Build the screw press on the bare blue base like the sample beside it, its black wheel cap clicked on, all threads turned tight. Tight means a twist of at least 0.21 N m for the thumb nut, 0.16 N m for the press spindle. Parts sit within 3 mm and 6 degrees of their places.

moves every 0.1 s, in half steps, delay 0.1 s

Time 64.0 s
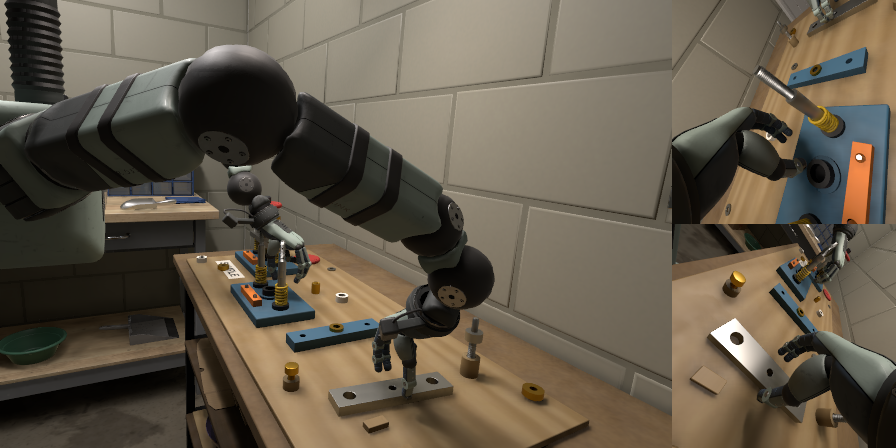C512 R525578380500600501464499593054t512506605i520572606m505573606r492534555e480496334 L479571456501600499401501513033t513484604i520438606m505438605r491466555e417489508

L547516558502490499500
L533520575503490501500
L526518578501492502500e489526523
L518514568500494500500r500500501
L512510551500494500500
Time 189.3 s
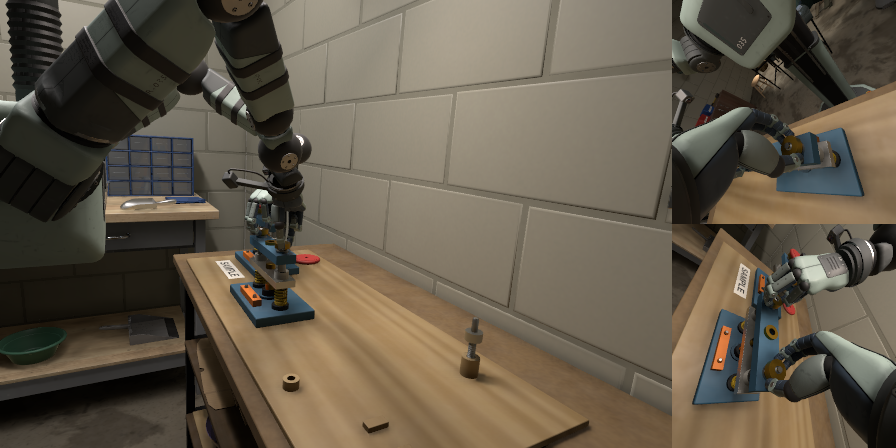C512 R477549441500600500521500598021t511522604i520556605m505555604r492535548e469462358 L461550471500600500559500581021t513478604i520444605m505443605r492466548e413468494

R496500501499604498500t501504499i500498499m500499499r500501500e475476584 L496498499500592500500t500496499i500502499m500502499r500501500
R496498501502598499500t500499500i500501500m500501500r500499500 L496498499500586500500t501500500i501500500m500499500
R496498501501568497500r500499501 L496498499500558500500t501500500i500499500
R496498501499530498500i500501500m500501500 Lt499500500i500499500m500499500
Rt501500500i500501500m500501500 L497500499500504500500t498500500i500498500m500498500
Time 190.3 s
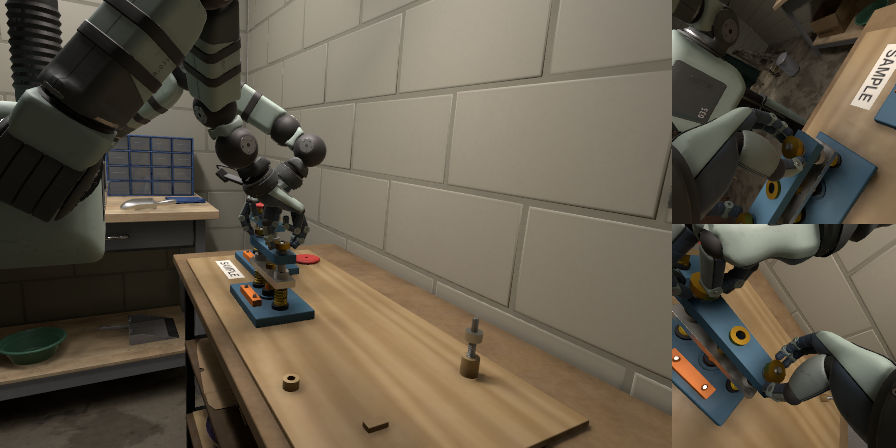C512 R477549441501600500583499555033t511516604i520562605m505561605r492534548e458453379 L461550470499600500597501526031t513483604i520439605m506439605r492466548e423468472

R497500499500414500500r500499505e569548397 L498500501500436500500r500500505
R499500498500402500500m501501500r500500505 L499500498498426501500r500500504
R499500498500400500500 L499500498500424500500r500500503
R496498499500398500500 L496498499500424500500r500500502
R494498502500398500500r500500501 L494498502499426498500
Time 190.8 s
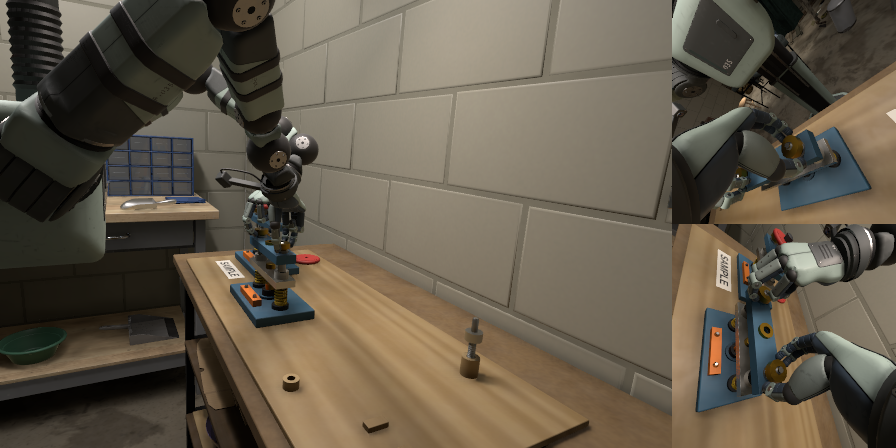C512 R477549441500600500511500599033t512516604i520562605m505562605r492534555e473466356 L461550470499600501560500580033t513484604i520438605m506438605r492467554e415467491

R496498501502398499500 L494498502499426498500
R498500501502398499500e521522531 L496498501498426501500r500500501e449504561
R497500499499398498500 L498498501498424501500
R497500499499398498500 L498498501500424500500
R496498499500400500500 L496498501499426498500
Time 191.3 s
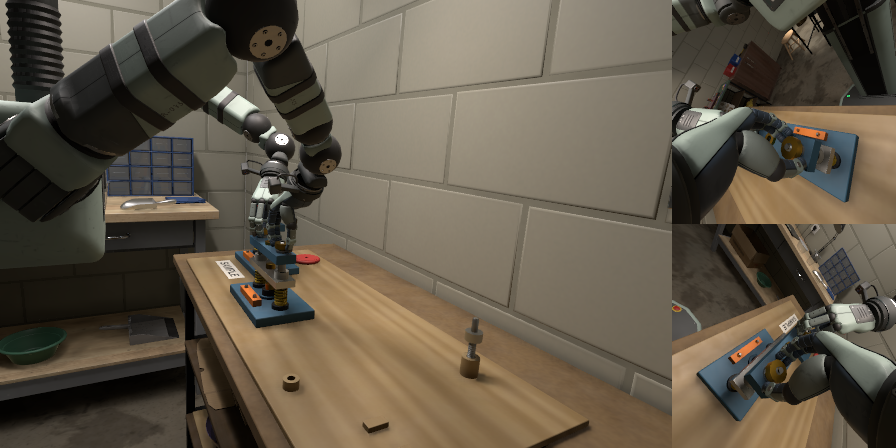C512 R477549441501600500434500575033t512516604i520562605m506562605r492534555e476470361 L461550470499600500503500600033t513484604i520438605m506438605r492467556e404467504

R496498499500400500500 L496498499499426498500
R496498499500400500500 L497498499500426500500
R497498499500400500500 L497498499500426500500
R497500497498400501500 L499500498500424500500
R497500497500400500500t500503500i500497500m500498500 L499498498499424498500t499498500i500502500m500502500
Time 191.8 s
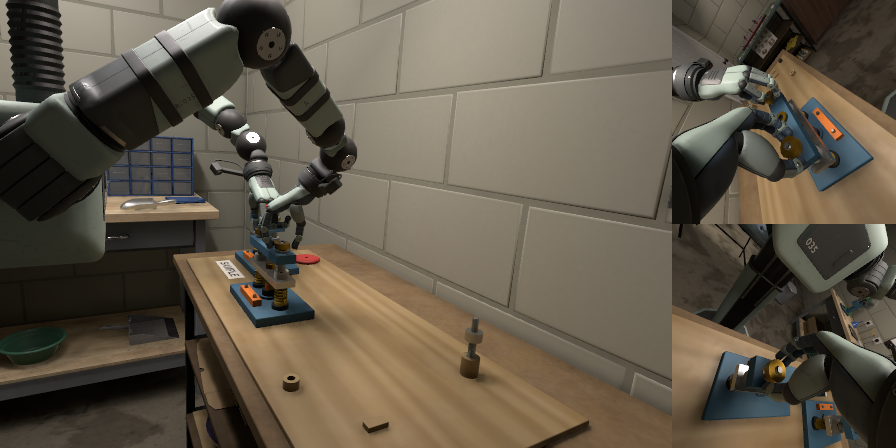C512 R477549442500600501400500494033t512516604i520562605m506562605r492534555e472468386 L461550471499600500439500579033t513484604i520438605m506438605r492467556e391465510

R497498499500400500500t500505500i500495500m500496500 L499498498499426498500t499496500i500504500m500504500e489484491
R499498496500414500500 L499498498500436500500i500504500m500504500
R497498497500452500500t500504500i500495500m500496500 L499498498500464500500t500497500i500504500m500504500
Rt500499500i499500500m500496500 Lt500497500i499500500m500499500
Ri500501500m500496501 Lt500497501
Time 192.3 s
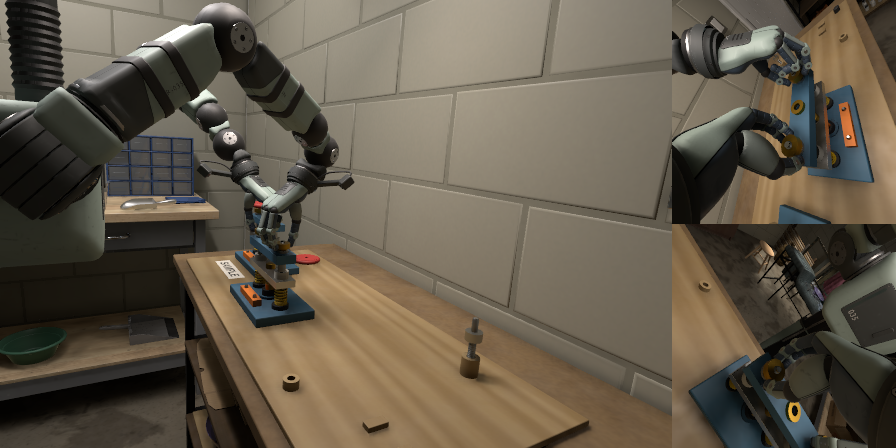C512 R476549442500600500426500433025t512520605i520557605m506557605r492534555e457467408 L461550471500600500408500540027t512480604i521441605m506441605r492467556e388460508

R501500497500518500500m500496501 L499500498502516499500
R499500498500560500500t501504500i500498500m500500499 L497500499502550499500t500499500i500502500m500501500
R499500498500596500500t501509498i499495499m500497498r500500499 L499500498501582502500t500494498i500505499m500504499r500499498
R501500496500612500500t501511498i499494499r500500497 L501500497501596502500t501492498i500506499m500506499r500500497
R500500494500612500500t502512497i499494498m499496498 L498500494500598500500t501492497i499507498m500506498
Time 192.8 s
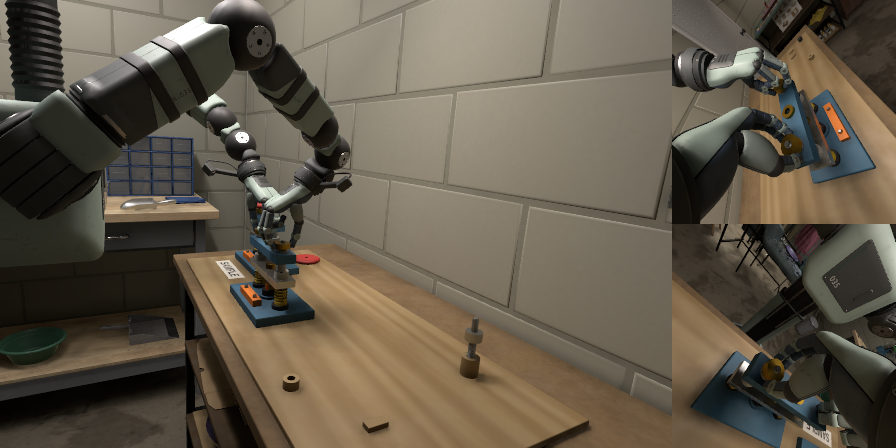C512 R477549442500600500403500475023t512521604i520557605m506555605r492534555e466467398 L461550471499600500432499573023t513477604i520440605m506441605r492466555e389463510

R498498494500614500500t503512497i499493498m499495498e540504390 L496498495500598500500t501490497i499508498m500505498r500500498
R496498495500614500500t504514497i499492498m500494498r500500498 L494498496500598500500i499507499r500500498
R496498495500614500500t505515496i499491498m500493498r500500498 L495498497500596500500m500504499r500500498
R496498495500614500500t505518495i499490498r500500498e505502406 L495498497500596500500t501488497r500500498
R494498496500612500500i499490497m500493497r500500498 L493498498502598499500t501489497r500500498
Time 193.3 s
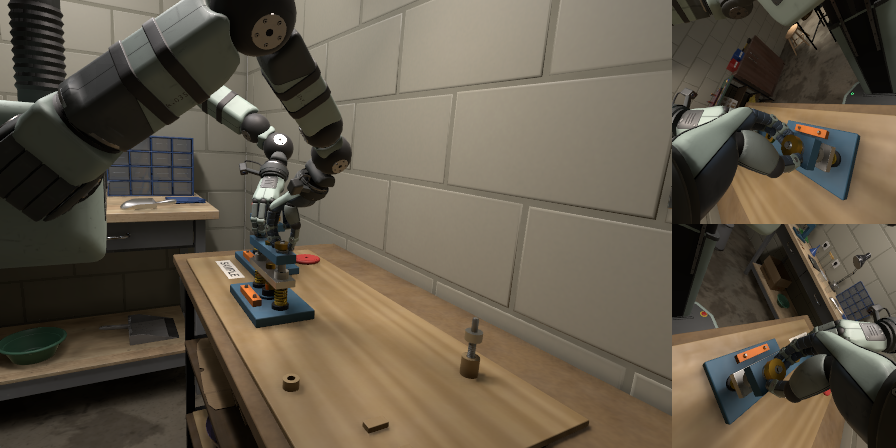C512 R477549442500600500437500577020t510522604i520556605m505554605r492534551e475467364 L461550471500600500522500598022t512477604i520442605m505442605r492466551e406467502

R492498496500612500500t505517495r500500498 L493498498503598501500t501488497r500500498
R493498498499614498500r500501498 L493500498501596502500t502486496i499507498m500506498r500500498
R493498498499612498500t504510498i499494499m500496499r500500499 L493500498500596500500t501491498i500504499m500503499r500500499
R491498499499610498500t501502500i500499500m500499500r500500501e468458542 L492498501500594500500t500498500i500501500m499500500r500500501
R492498501499596498500t500499500i500501500m500501500e476470556 L492498501502582499500t499500500i500499500m500499500
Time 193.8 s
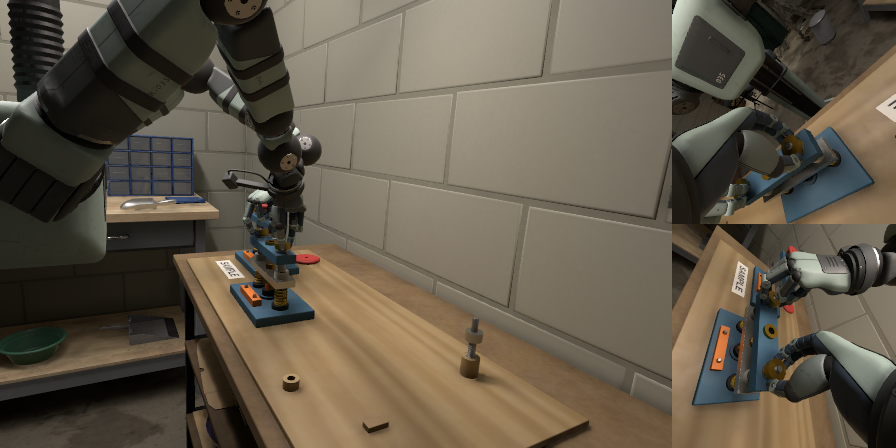C512 R477549441500600500523500597021t510522604i520557605m505555605r492534548e470462358 L462550470500600500585500552022t512478604i520442605m505443604r492466549e419468484

R492498502501556497500 L494500502500548500500t500500499i500498500m500498500
Rt501499500i500501500 L496500501500516500500t500500499m501498500
Ri500501500m500500499 Li500498500m500498500
R498500501t501496500i500504500m500503500 Lt500501500i500497500m500497500
Rt502496500m500506500r500500503 Lm500498500
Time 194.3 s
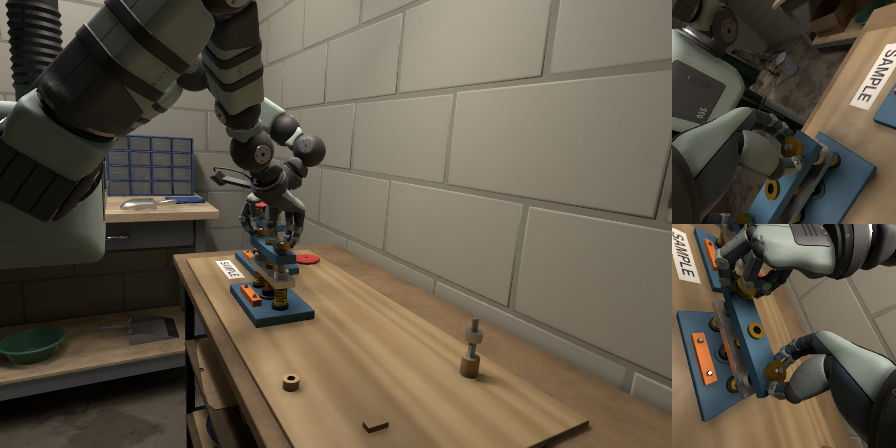C512 R477549441501600501555499584026t509519604i520558605m505557605r492534550e466458366 L461550471500600500597500525027t512480604i520440605m505440605r492466550e423468472

R496498499500500500500t503496500r500500504
Rt502499500r500500504
R498500501500484500500r500500503 L498498501500480500500
R498500501498450501500 L498500501500442500500
R498500501498424501500 L498500501500410500500
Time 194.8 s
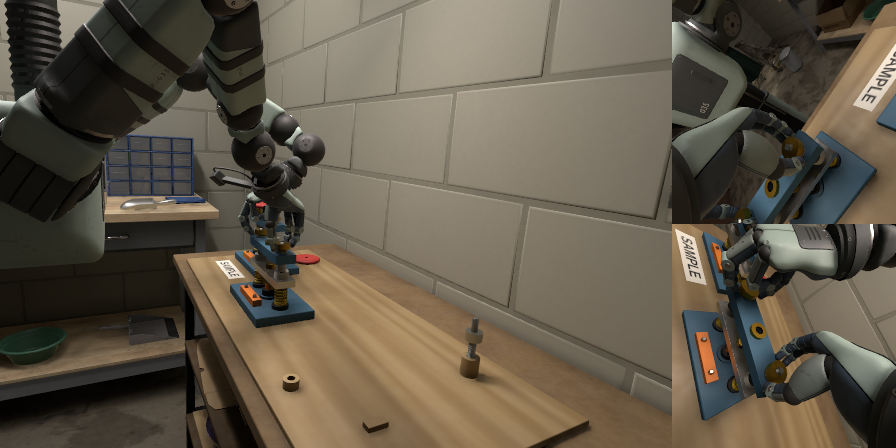C512 R477549441501600500547499588034t512516604i520562605m506563605r492534554e467459364 L461550471500600501594500535030t512482604i520438605m505439605r492466550e422468474

R498500501500414500500 L496500501500398500500
R498500501502412499500 L496498501499398498500
R496498499502410499500 L496496499499396498500t500501500r500500502e434502593
R496498499500412500500 L496496499498398501500m500499500r500500504
R498498501500412500500 L496498501498398501500t500502500r500500504
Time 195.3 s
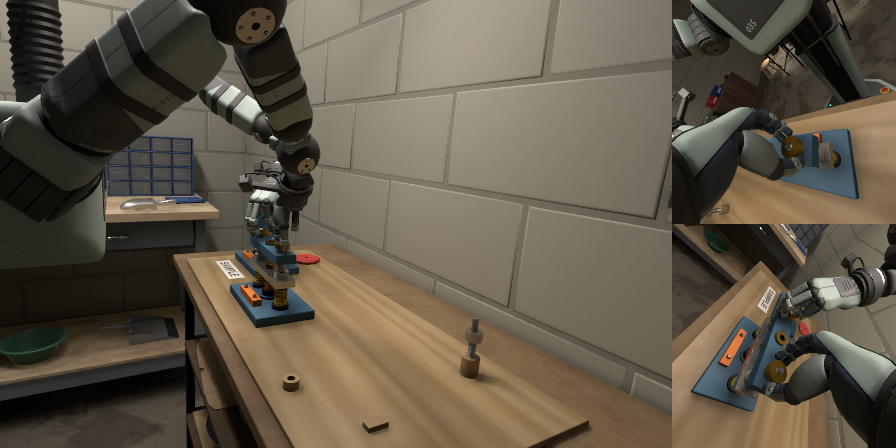C512 R477549441500600501471499596033t512516604i520562605m506563605r492534555e474468356 L461550470500600501528499596031t512482604i520438605m505439605r492466551e410467498

R498498501500412500500 L498500501499398498500r500500503
R497500499500412500500 L498498501499396498500
R497500497500412500500 L497498499500398500500m500500501r500500501
R497500497500412500500 L499498498500398500500
R497498497500412500500 L499498498500396500500
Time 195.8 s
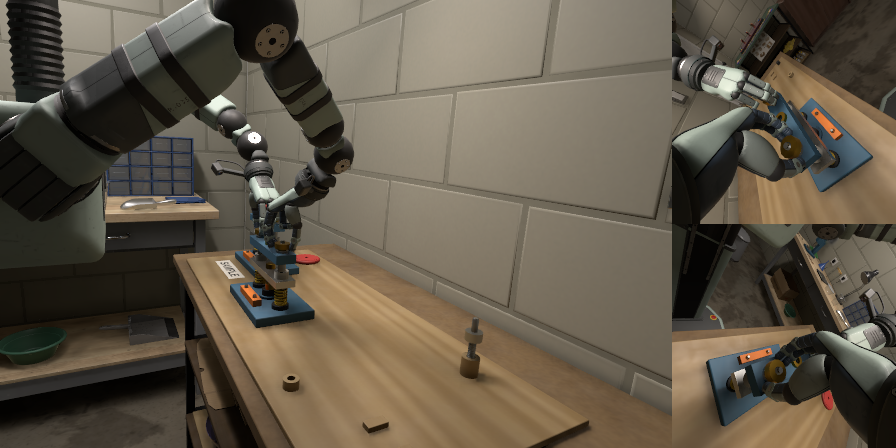C512 R477549442500600501411500546033t512516604i520562605m506563605r492534555e476469371 L461550471499600500440499580033t512483604i520438605m505438605r492466555e391466511

R497498499500412500500 L499498498499396498500
R497498499500414500500 L499498498501398497500
R499500496500414500500 L499498498500400500500
R499500496500416500500t501502500i499497500m500498500 L501498497500400500500t501498501i500503500m500504500e550454402
R499500496500418500500t501505500i499495500m500496500 L501498496499400498500t501496501i500505500m500506500
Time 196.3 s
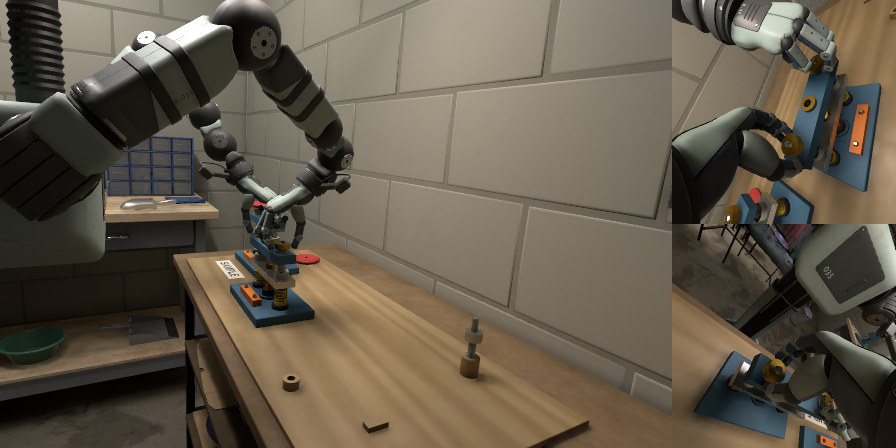C512 R477549442499600500408500462033t512517604i520561605m506563605r492534555e465468399 L461550471499600500400499491032t512483604i520438605m505439606r492466555e393454495

R497498499500428500500i500495500m500496500 L501498496499412498500i500505500
R497498499500458500500t500504500i500495500m500496500 L499498498499448498500t500495500i500505500m500506500
Rt500499500i500500499m500496500 Lt500495500i500499500m500501500
Rm500496500 Lt500492498i499503499m500504498
R497500499499508498500t500501500i500498500m499500500 L497500499500512500500t502482494i499509497m499510495r500500498
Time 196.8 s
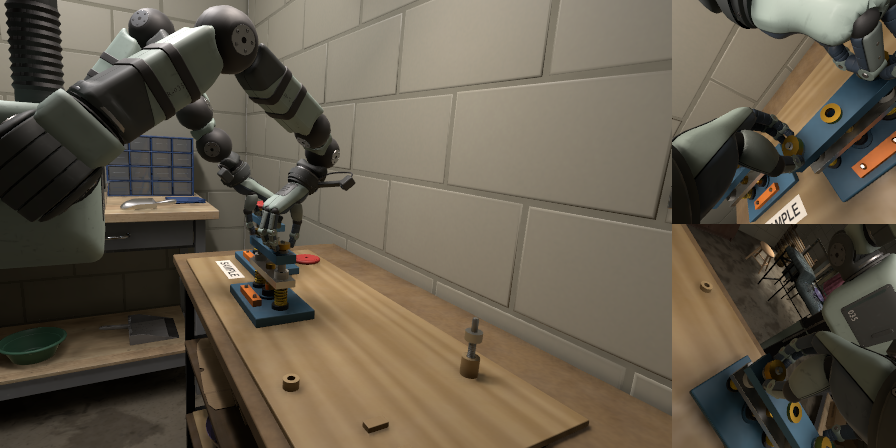C512 R477549441499600500425499433026t513519604i520559605m506557605r492534555e458467408 L461550471500600500412500452024t512479605i520442605m506443606r492466555e399450480

R497500499499532498500t501515497i499491499m499494498r500500499 L497500499501546502500t503472489i498515495m499515493
R499500498500556500500t502523493i498487497m499490496r500500497 L497500499501580502500t503471488i498516495m499515493r500500497
R500500500500568500500t502516496i499491498m500493498 L499500498500594500500t503471488i498517495m500515494
R497498499500570500500t503518494i498489496m500493497 L497500499500598500500r500500498
R497498497502568499500t504521493i498487496m500492497r500500498 L497498497500598500500t503469486i498517494m500515493r500500498
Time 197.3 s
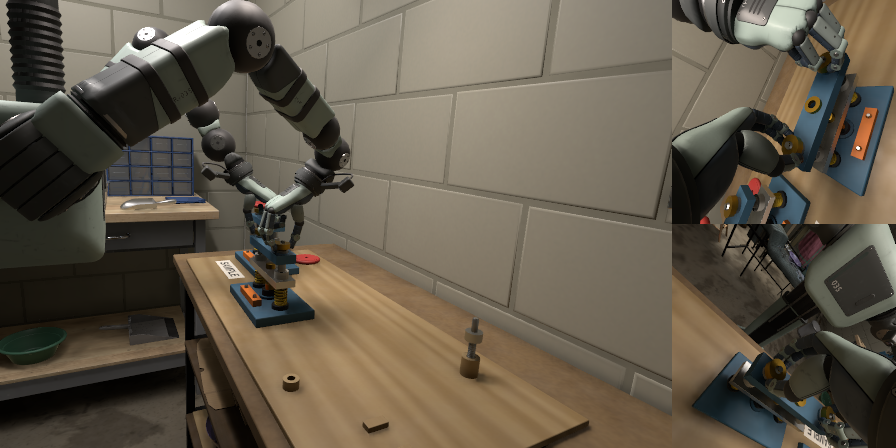C512 R477549442500600499405500468021t511522604i520557606m505555604r492534552e465468400 L461550471499600500400499506020t513477604i520443605m505445605r492466552e392455497

R499498496502568499500t504522493i498486496m500492497r500500498 L497500497500600500500i497518494m499516493r500500498
R497498497500568500500i498487496r500500498 L497500497500598500500r500500498
R497498497500560500500t505522492r500500498 L497500497502588499500r500500498
R497498497500536500500t505523492i498487496r500500498 L497500497502552499500r500499498
R497498497
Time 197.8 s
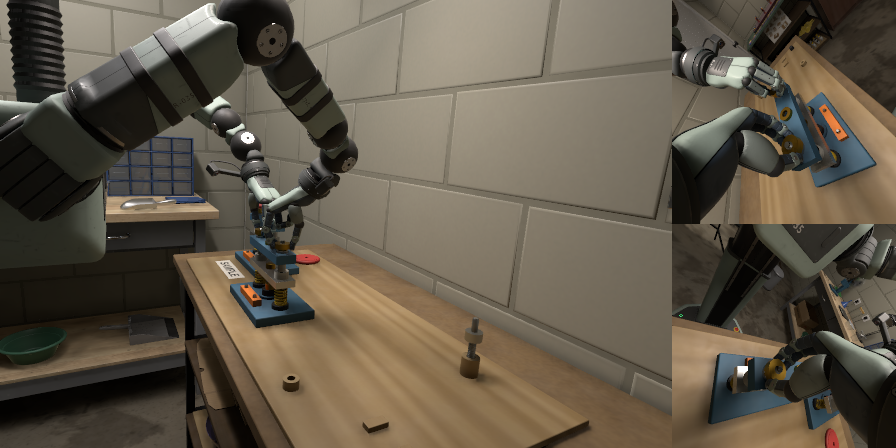C512 R477549442500600500403500526020t511523604i520556605m505554604r492534549e473468381 L461550471500600500438500579020t513477604i519443605m504446605r492466548e390465511

Rt506526490i497485495m500491496r499501498
Rt507529487i497483494m500489495 L495498497500500500500
R497498497502512499500t508531486i497482493m500488495 L495498497500512500500t503468485r499499499
R497498497502552499500r500501499 L495500497500552500500
R496498495500592500500t507530487m500489495 L495500497503588501500
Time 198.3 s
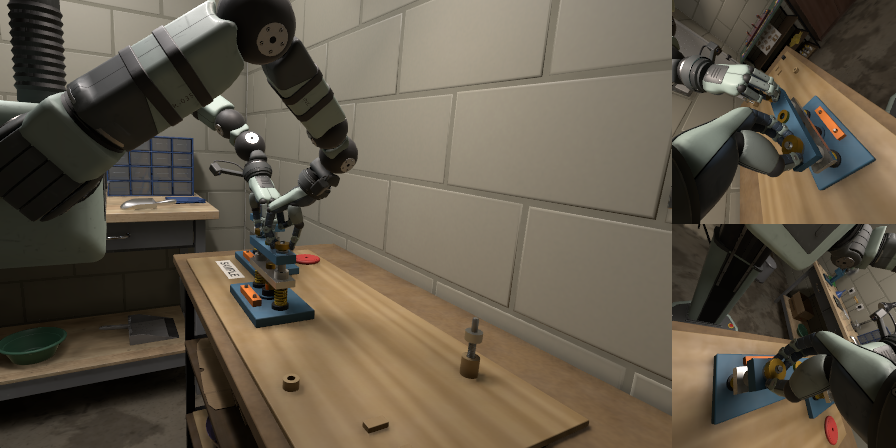C512 R477549442500600500406500534019t511523604i521556605m505554604r491535547e474468379 L461550471500600500445500584020t513476604i519443605m504445605r491465547e390465511

R496498495500610500500t506529488i497483494m500490496r500501500 L497500497503606501500
R494498496500612500500t507531486i497482493m500489495 L495500497500608500500
R495498497500612500500 L493500498500608500500
R493498498500600500500t508531486 L493500498503596501500t500469485i499519493r500499500
R493498498500558500500 L491500499503558501500
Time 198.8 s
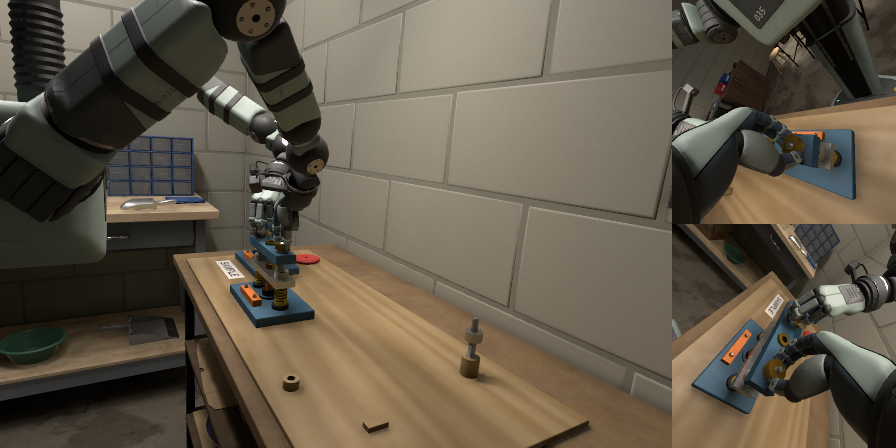C512 R477549441500600500476500597019t511523604i521556605m506554604r491536547e473466359 L462550470500600500535500594019t516477604i518442605m503447605r491464547e407467501

R494498500500520500500
Lt496468485m501511494
R492498501499500498500
Lt495468485
Rt510530486
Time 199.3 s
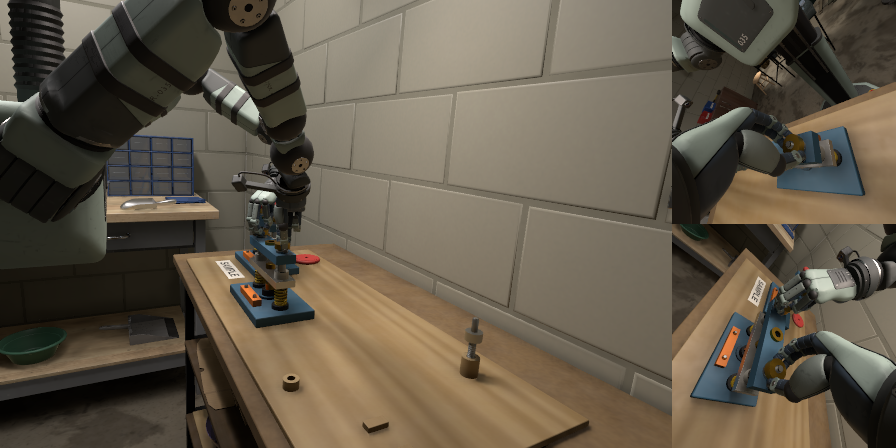C512 R477549441500600501493499600019t510524604i521556605m506555604r491536547e471464357 L462550470500600500549500587019t517477604i518443605m504448604r491463547e412467495

R494498500500512500500 L490498503500514500500
R492498501498554501500 L490500503500554500500t494468485m501512495
R492498501497580499500 L490500503501580502500
R492498501499556498500 L490498503503558501500
Rt510530486i496480492 Lt493468485m500511495
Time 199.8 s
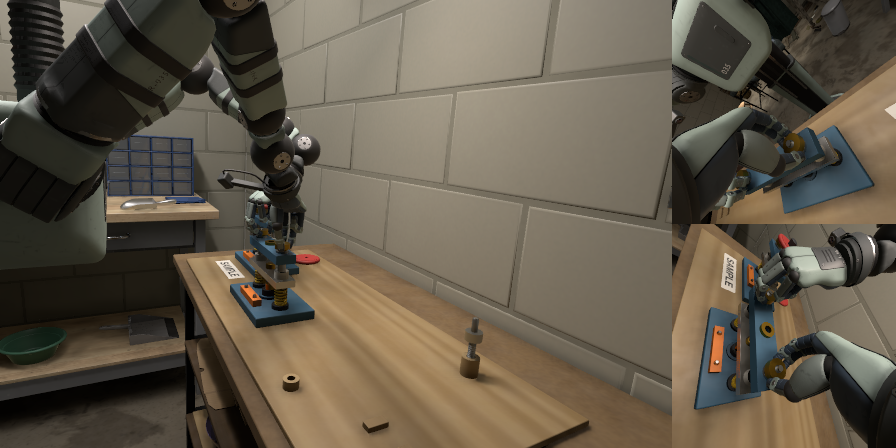C512 R477549441500600500529500596019t510524604i521556605m506555604r491536547e468460360 L462550470500600500577500563019t516477604i518442605m505448605r491463547e418468487

hold
hold
R494498502498542501500t512530486m499487494e487484536 L489500506500528500500
R492498502498582501500e482482567 L489500506500554500500t492468485i500520493
R492498502499570498500e488492559 L489498506503546501500
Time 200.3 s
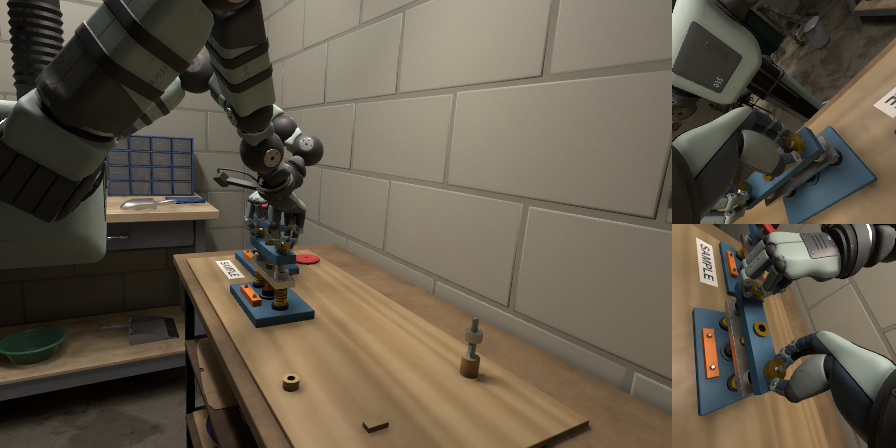C512 R477549441500600500557500582019t509524603i520556605m506555604r491536547e465457367 L462550469500600499589500545014t508474603i518443605m504451604r491463547e421468479

R493498504499532498500e497500528 L489498512503520501500t510469485i499521493m500512493
R495498504t515530486m498486494 Lt514483492m500510495
Lt512488495
R495498504500504500500
R495498504498530501500 Lt510495499i500511496m498508496r500501501
